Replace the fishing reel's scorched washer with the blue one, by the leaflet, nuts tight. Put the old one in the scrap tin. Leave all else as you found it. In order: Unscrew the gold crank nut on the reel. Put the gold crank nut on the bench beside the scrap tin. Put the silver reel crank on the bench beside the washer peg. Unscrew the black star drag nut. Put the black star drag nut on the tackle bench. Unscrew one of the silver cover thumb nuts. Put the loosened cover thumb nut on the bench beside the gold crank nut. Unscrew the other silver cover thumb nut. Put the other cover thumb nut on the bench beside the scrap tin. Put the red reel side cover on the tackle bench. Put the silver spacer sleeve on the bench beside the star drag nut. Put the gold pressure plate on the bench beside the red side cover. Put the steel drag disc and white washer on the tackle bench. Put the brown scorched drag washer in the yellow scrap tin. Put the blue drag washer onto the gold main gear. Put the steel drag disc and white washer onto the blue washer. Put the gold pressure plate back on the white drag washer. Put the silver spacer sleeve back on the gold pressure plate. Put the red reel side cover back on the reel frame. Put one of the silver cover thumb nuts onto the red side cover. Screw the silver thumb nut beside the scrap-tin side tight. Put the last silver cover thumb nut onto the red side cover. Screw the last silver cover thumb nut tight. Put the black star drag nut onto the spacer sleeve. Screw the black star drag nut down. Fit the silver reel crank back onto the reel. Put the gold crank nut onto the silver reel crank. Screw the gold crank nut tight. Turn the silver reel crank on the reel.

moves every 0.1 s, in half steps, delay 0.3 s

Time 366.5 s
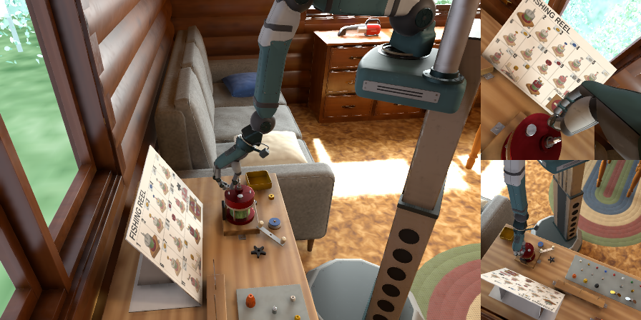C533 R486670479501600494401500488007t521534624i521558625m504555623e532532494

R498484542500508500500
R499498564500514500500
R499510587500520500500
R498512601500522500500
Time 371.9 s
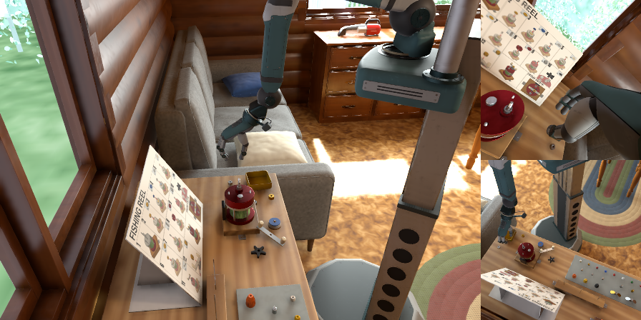C533 R491659502500600498400500499034t515522624i521572625m504571625e534520509

R508532458500490500500
R504544479
R501550492500498500500
R500552497
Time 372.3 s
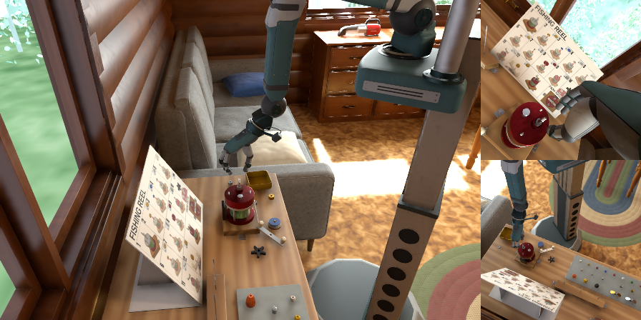C533 R494661485500600500402500483034t515522624i521572625m504571625e535520497

R502550499
R502540499
R500528500
R500514500
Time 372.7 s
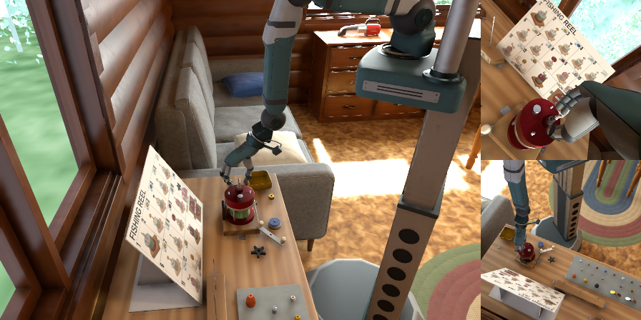C533 R494671483500600500402500481035t515522624i521572625m504571625e532530495

hold
hold
Rt500511500i500489500m500488500
hold
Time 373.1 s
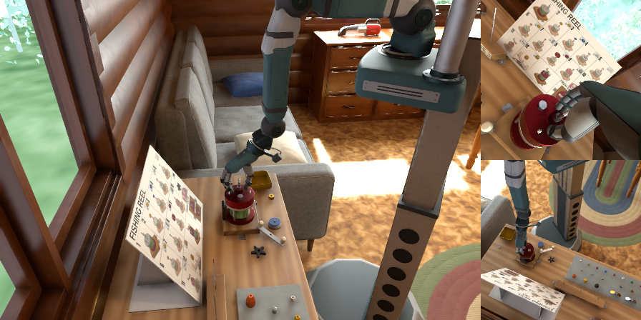C533 R494676483500600500402500481034t515522624i521571625m504571625e531536494

Rt500505500i500495500m500499500
Rt501506498i500498499m500502499
Rt502514495i499493496m500499497
R498502501t502520493i499489495m500495497
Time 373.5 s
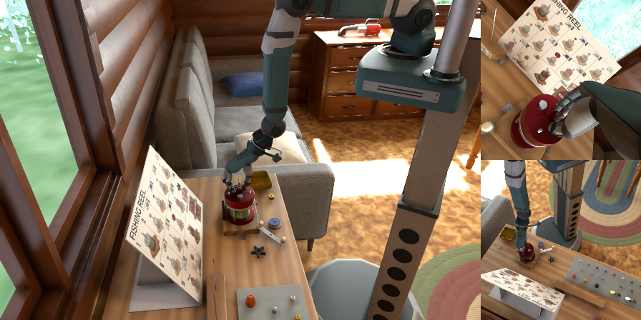C533 R494676483500600500402500481020t515528625i521564626m504562626e531536494

Rt502518494i499489496
Rt502519494i499487496m500495499
hold
R497500500
Ri500487496
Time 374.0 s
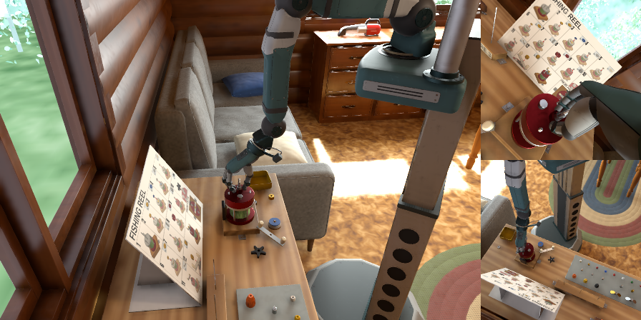C533 R494677483500600500402500481018t515530624i521564624m504562624e531536495

hold
R497498500
R497492500
R497486500
R498474501
R498462501
R497454500
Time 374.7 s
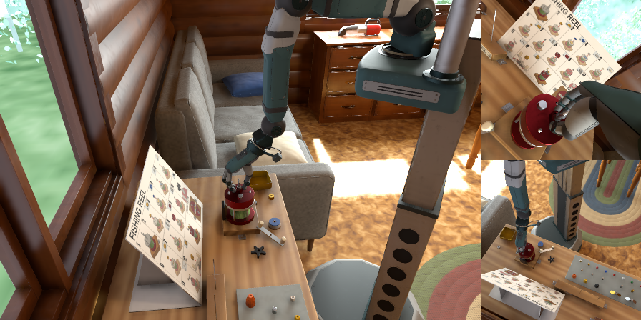C533 R494676483500600500402500481018t515530624i521564625m504561624e531536494

R499448498
R500446500t502516495i499489496m500498499
R500444500t502514496i499490497
R501444502t502516495i499489496
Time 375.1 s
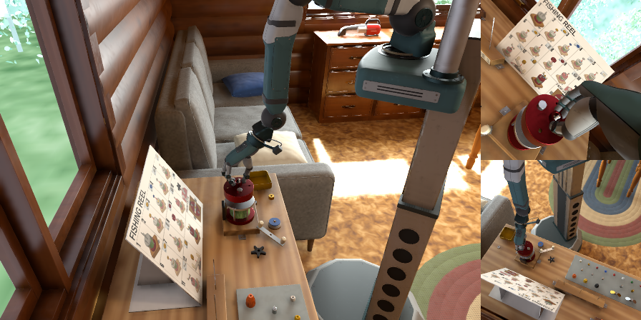C533 R494668483500600500402500481018t515530624i521564625m504561624e533529495

R502446499t502518494i499487496m500497499
R498452504t503519494m500496499
R493460511500504500500t503520494i499485496m500495499
R487474528500508500500
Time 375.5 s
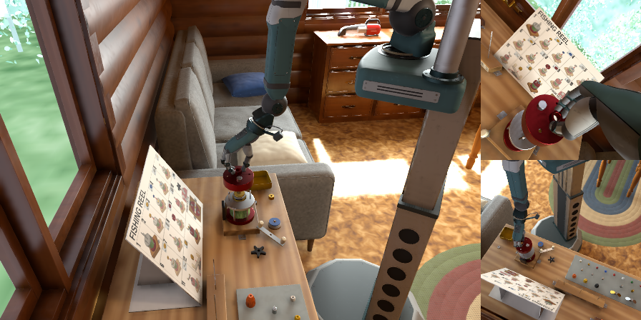C533 R494657484500600500402500481018t514530624i521564625m504562624e536519495

R474494548500512500500
R463508570500516500500
R455516586500520500500
R453522593500520500500
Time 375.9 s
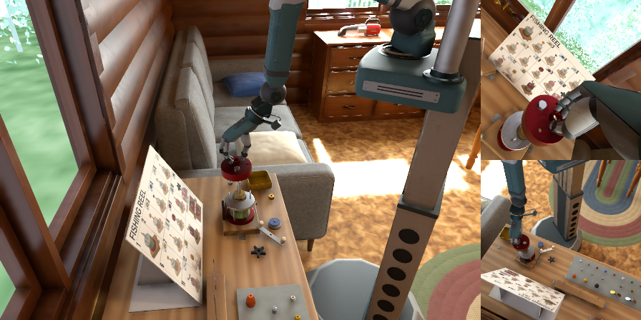C533 R492650487500600500401500485017t515531624i521565626m504561624e539511498

R454534594500520500500
R460552582500518500500
R468570566500514500500
R477586546501508502500
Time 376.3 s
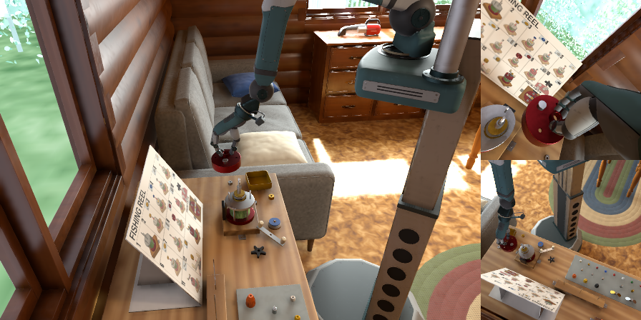C533 R483654504500600500400500498017t515531624i521565626m503561624e536515508

R488600527501504502500
R497606512
R501608504
R501602502
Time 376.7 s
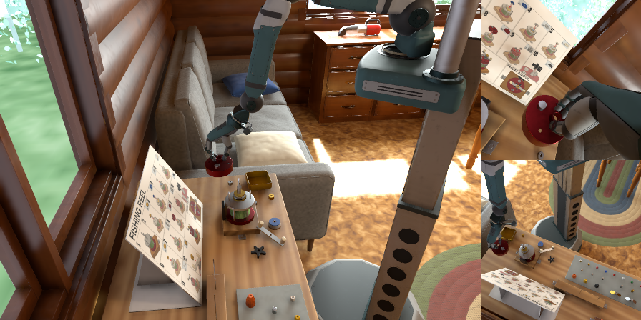C533 R477670516500600500400500507017t515531624i521565626m503561624e531530516

R502590499
R502568499
R502544499
R500522500
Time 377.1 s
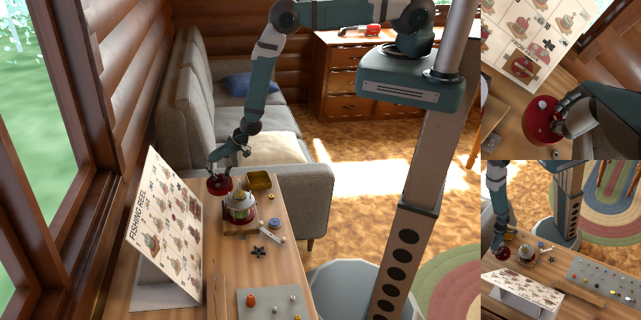C533 R476691517501600500400501507017t515531624i521565626m503561624e529551517

hold
hold
hold
Rt501510498i500492498m501497499
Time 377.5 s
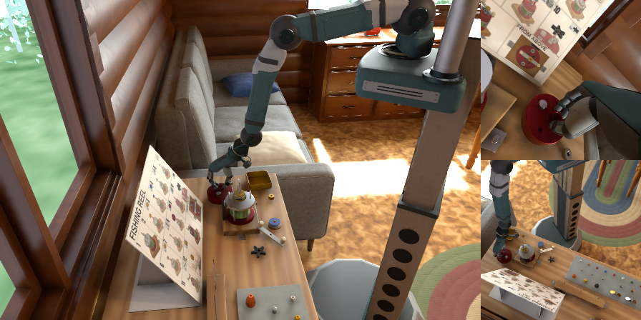C533 R476700517500600500400500507017t515531624i521564626m503561624e530562517

Rt499500500i500499500m500499500
Rt500498500i500502500m500502500
Rt500497500i500504500m500504500
Rt501494500i500507500m500509500
Rt501494500
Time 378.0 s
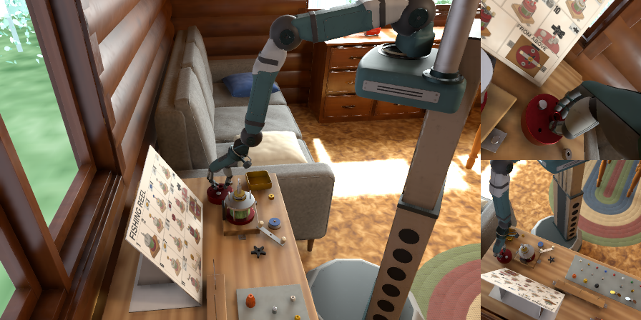C533 R476700517500600500400500507019t514529624i522565626m504562625e530562517

Rt501496500i500503500
R500502500
Ri500499499
hold
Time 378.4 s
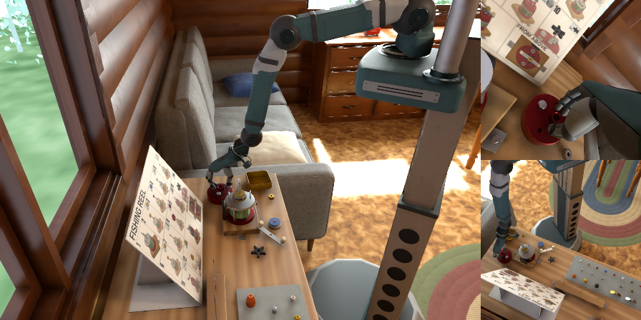C533 R476700517500600500400500507032t515524624i521571626m504569625e530562517

hold
hold
R501480502
R501464502
R500458500
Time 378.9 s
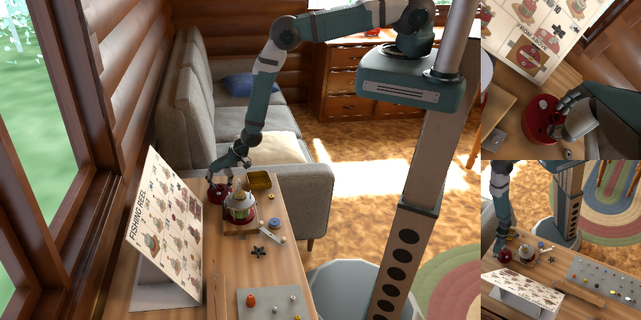C533 R476700517500600500400500507034t515522624i521571625m504571625e530563517

R502464499
R500476500
hold
hold
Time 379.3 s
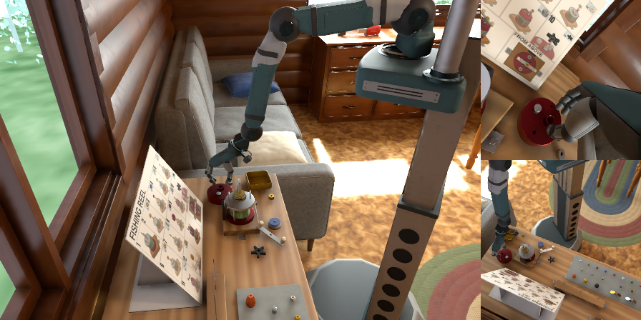C533 R476693517500600500400500507034t515522624i521571625m504571625e529557517

hold
Rt500499500i500502501m501500500
Rt500492501i499510502m501492496
Rt500480502i497522502m501476477
Rt500472499i495528498m501476462
Rt500475497i497523496m500486463
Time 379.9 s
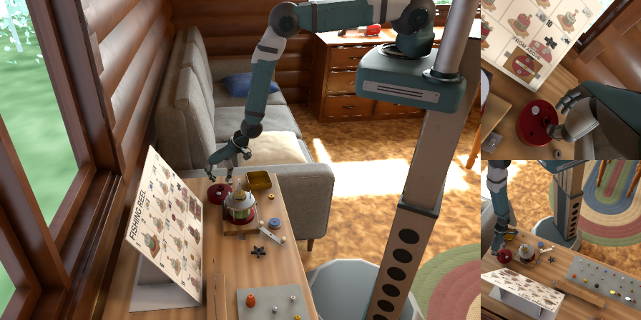C533 R476691517500600500400500507034t515522624i521572625m504571625e529554517

Ri496513497m500495476
Rm501498491
Rm501499494
hold
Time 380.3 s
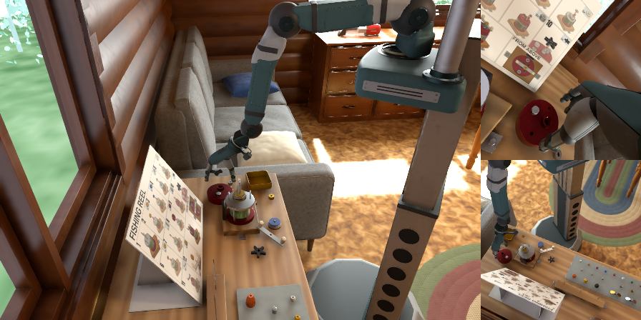C533 R476691517500600500400500507063t515495625i518601625m505545587e529554517

hold
hold
hold
hold
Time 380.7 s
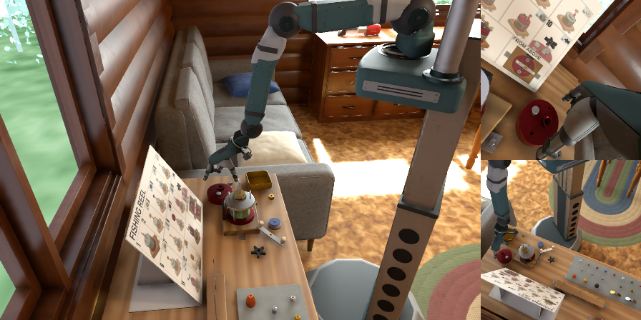C533 R476691517500600500400500507071t515488623i515604624m506543575e529554517

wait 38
R500478500t500506501i500496501
R502454499t500516501i500487501
R502428496t500516498
R506416488t500513493i500492498
R515416473497498500500t501512485i500491488
R522428457496496498500t501510485i501488482
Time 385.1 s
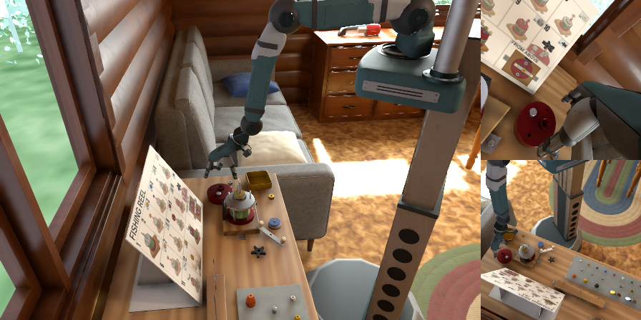C533 R476687517500600500400500507060t515495624i515597626m506543575e529549517

R533446439494494499500t501511490i501490485
R539462424492494499500t501511496i501491493
R545478414492492499500t500507499i501490499
R545488411492490499500t500503499i500495500
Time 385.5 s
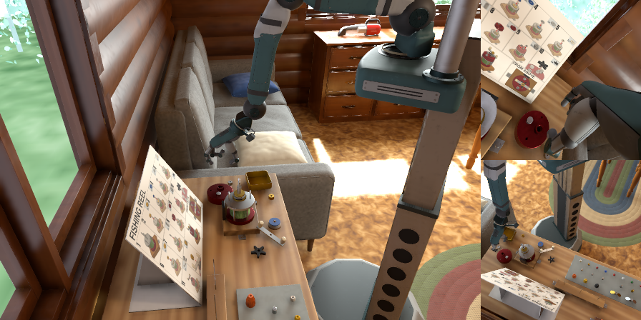C533 R479670512500600499400500506033t516514611i516580615m506543575e530533514

R543496418493490498500i501495500
R535502432493492498500
R523516452t500502500i500497500
R515532470497496500500t501503500
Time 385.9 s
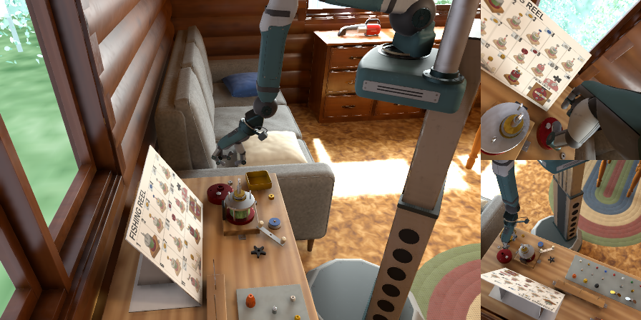C533 R488665495500600494400500500018t517523607i517569608m506543575e532526504

R508550484t501501500
R502560493t500502499i500496498m500500499
R502556499t500502500i500499500
R501544502t500503499i501497499
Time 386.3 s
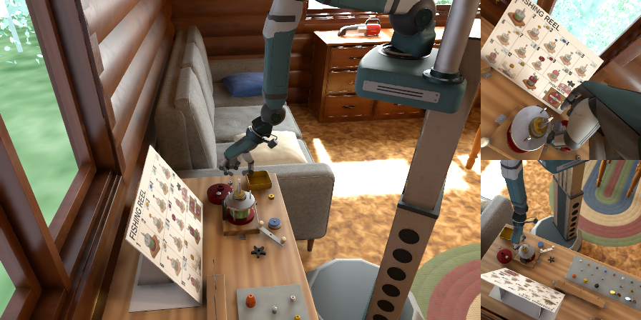C533 R493668485501600491400501496015t517525606i517566608m506543575e533528497

R501524502t500501501i500502501m500500501
R500508500
hold
R500500500
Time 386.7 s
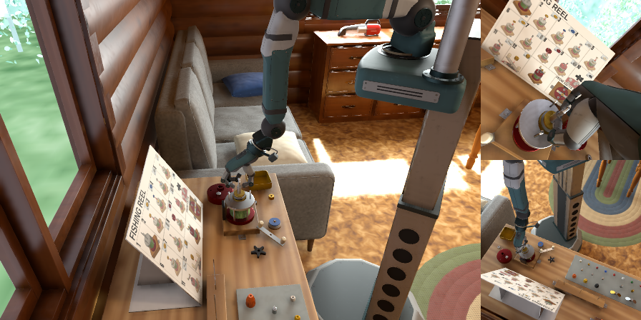C533 R494679484501600490400501496011t517528606i518564607m506543574e531539496

Rt500505500i500495500
hold
Ri500495500
Rt500498500i500499500
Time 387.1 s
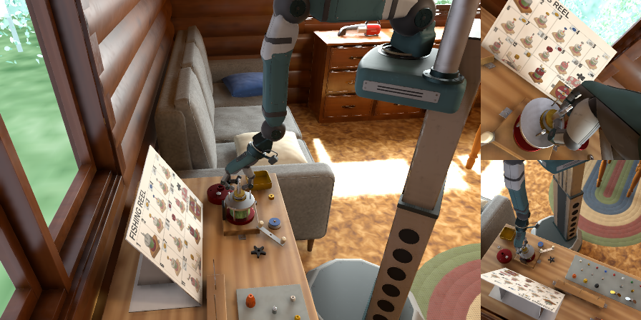C533 R494680484501600490400501496011t517528607i518566608m506543575e531540496

Rt500500499i500498499m500500498
Rt501501498i501498498m500500497
Rt501503498i501496498m500500497
Rt500503499m500500497
Ri500498500m500500497
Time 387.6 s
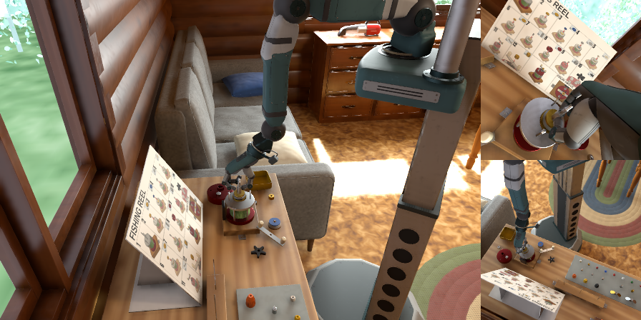C533 R494680484501600490400501496006t517531607i518561608m506543574e531540496

Rm500500497
Rm500500497
hold
Rm500501498
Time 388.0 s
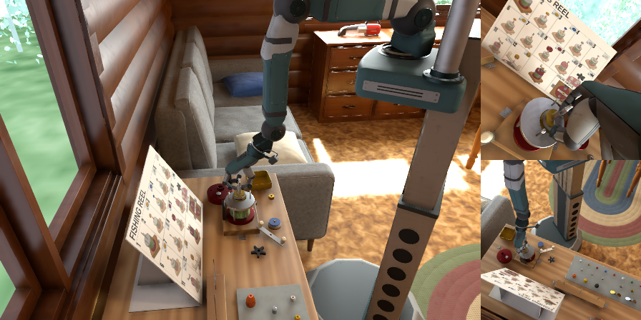C533 R494680484501600490400501496003t517532606i519558607m507543570e531540496

Rt500502499
Ri500498499m500501498
hold
R498498501
R498494501
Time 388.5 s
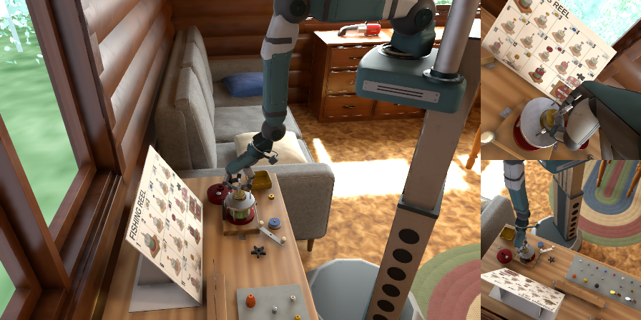C533 R494680484501600490400501496003t517533606i518558607m507544566e531540496

R497488500t501502498
R499480498
R499466498
R498456501
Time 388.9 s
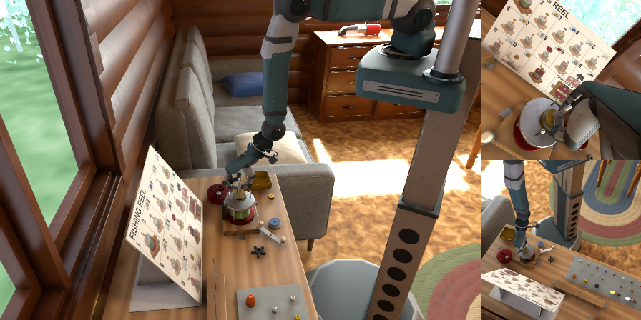C533 R494679484501600490400501496003t517533606i518558607m507545565e531540496

R498448501
R497446500
R499448498
R500450500
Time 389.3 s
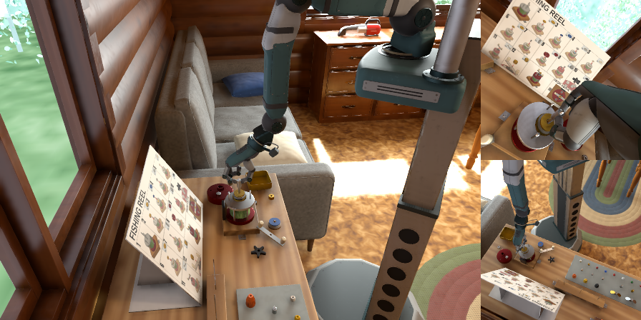C533 R494672484501600490400500496003t518533606i518558607m507545565e531534496

R501456492t500502499i501496499
R501466482499496498500
R501486459500490500500
R500504439500486500500
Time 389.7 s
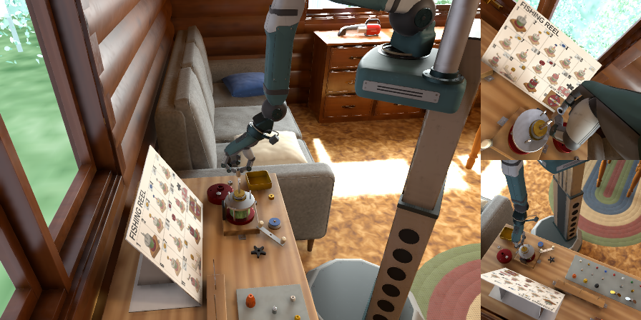C533 R494661484501600490400500496003t518534606i518559607m507545565e534523496

R502516418500482500500
R503522404500480500500
R502532402500480500500
R501546410500482500500
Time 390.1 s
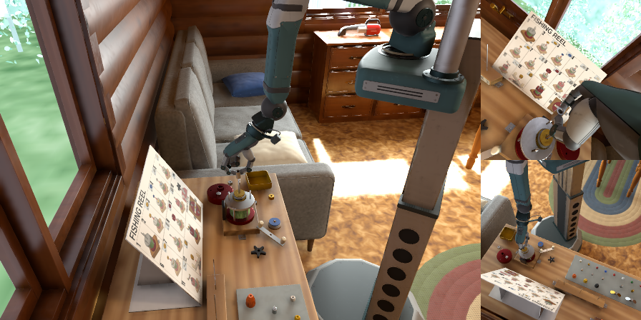C533 R494659475502600490401500488003t518534606i519558608m507545565e536520492

R501566430500486500500
R502582450500490500500
R503594472
R503600488
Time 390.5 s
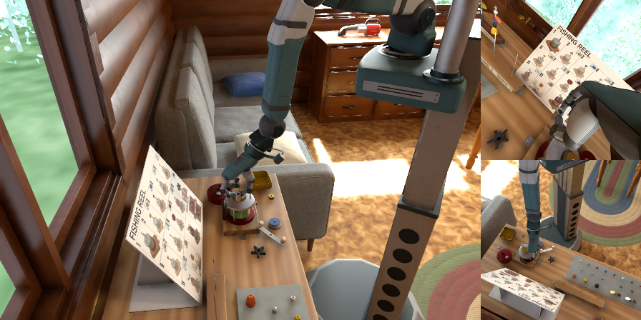C533 R494668456503600491403501475003t518534606i519558608m507545565e537528481

R502604499498500501500
R501604502
R501594502
R501578502
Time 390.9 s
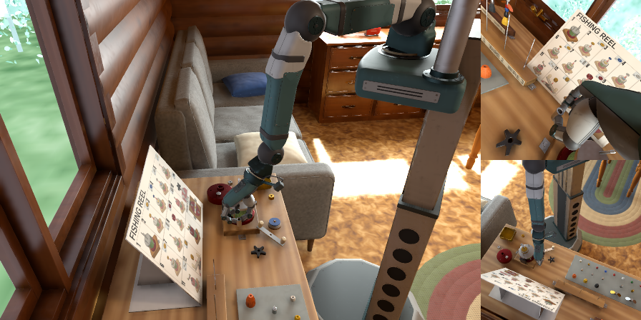C533 R494687451504600491404502471003t518534606i519558608m507545565e536546476

R500554503
R500532503
R500514503
hold
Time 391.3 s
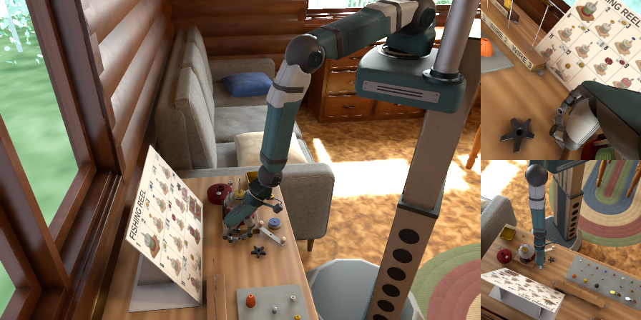C533 R494704451504600491404501471003t518534606i519558608m507545565e538566476

hold
hold
Rt499501500i500498499
Rt500500501i500499500
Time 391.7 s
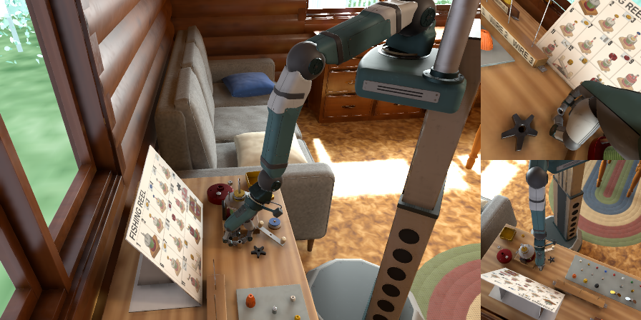C533 R494708451504599491404501471003t518534606i519558608m507545565e539571477

Rt500498500i500502500
Rt501495501i500505500
Rt500491500i499510500m500499502
Rt499494500m500499505
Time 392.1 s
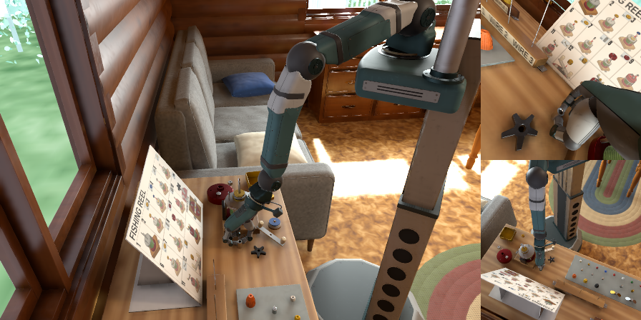C533 R494708451504599491404501471003t518533607i519558608m507545565e539571477

Ri499505500m500499507
Rm500500506
hold
Rm500500502
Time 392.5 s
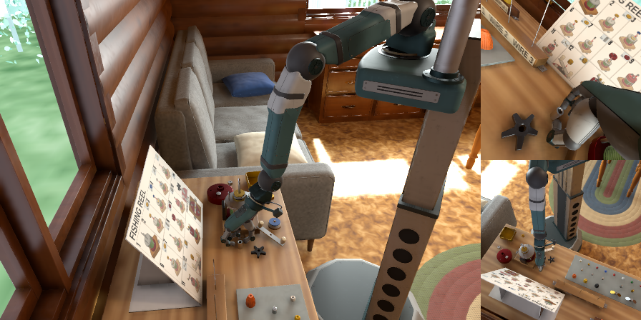C533 R494708451504600491404501471015t518525607i518568608m507544568e539571477

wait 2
R500476500t499492500i499507500
R500450500
R500422500
R500404500
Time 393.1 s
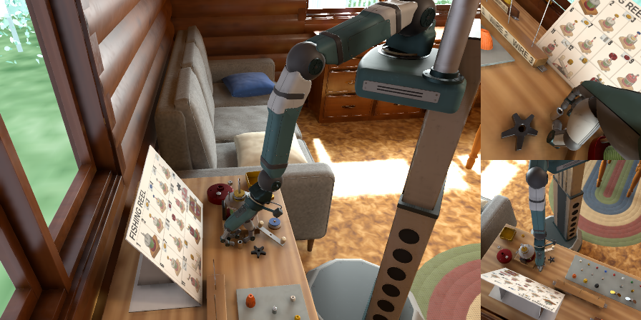C533 R494708451504600491404501471016t517525607i517568608m507543574e539571477

R500392500
R500392503
R500396513502502499500
R501404524502506499500
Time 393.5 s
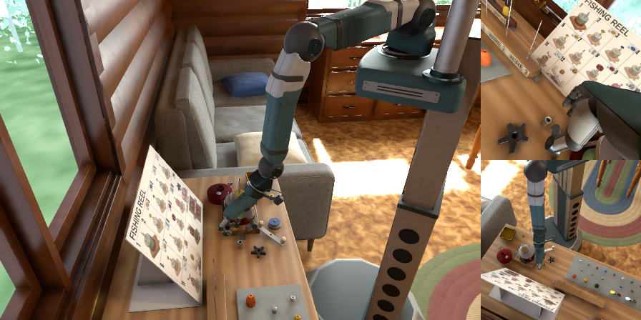C533 R494694451503599491404500471027t516518607i516575608m507543574e536556476

R500422546499510498500
R499442567500514500500
R499464590502518499500
R499480602502522499500
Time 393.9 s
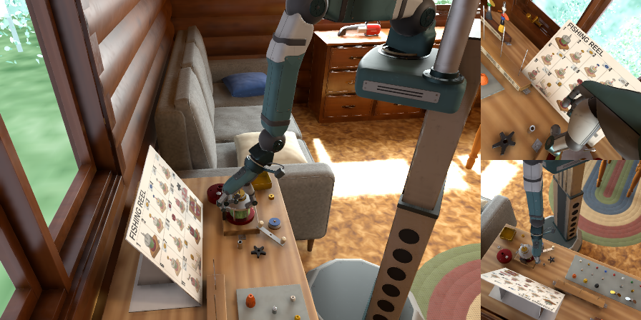C533 R494672454503600491404500473027t516517607i516575608m507543574e537534478

R498490598500522500500
R498498585500518500500
R497514561502512499500
R500532538502508499500
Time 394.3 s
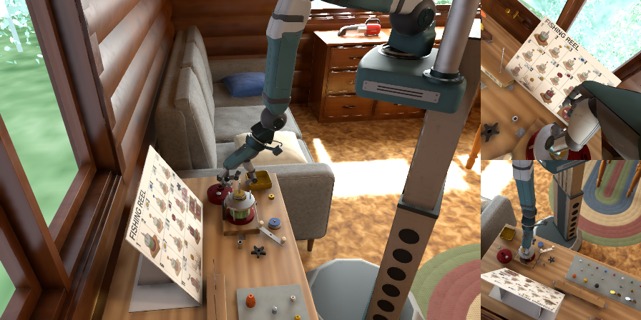C533 R494664470502599490401501485027t516517607i516575608m507543574e536525488

R499548518
R499560508
R500566503
R501564502
